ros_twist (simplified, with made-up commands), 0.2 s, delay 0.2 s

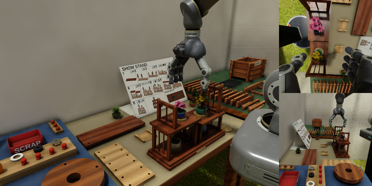R 410 -120 269, 0 0 -100, 98 -22 0, 121, tips 0 -73 176, 30 71 178, 0 71 178, -30 71 178. Base. Camera 61 625 524, 60 -72 -35, -78 -63 -3

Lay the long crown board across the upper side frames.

twist: {linear: {x: 0.222, y: 0.140, z: -0.010}, angular: {x: 0.00, y: 0.00, z: 0.00}}
gripper: {position: 0.121}
thumb: {thumb_x: 0.000, thumb_y: 0.000, thumb_z: 0.000}
index: {index_x: 0.000, index_y: 0.000, index_z: 0.000}
middle: {middle_x: 0.000, middle_y: 0.000, middle_z: 0.000}
ring: {ring_x: 0.000, ring_y: 0.000, ring_z: 0.000}
cmd_vel: {linear: {x: 0.000, y: 0.000}, angular: {z: 0.00}}
